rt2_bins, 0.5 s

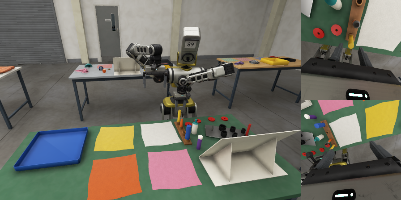R 389 -299 379, 0 0 -100, 0 -100 0, 110. L 277 -91 157, 0 0 -100, 3 -100 0, 48. Base. Camera 1303 -429 738, -89 10 -44, 11 99 1

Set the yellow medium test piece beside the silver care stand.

0 128 128 128 128 128 128 0 129 128 95 128 128 128 144 128 128 128
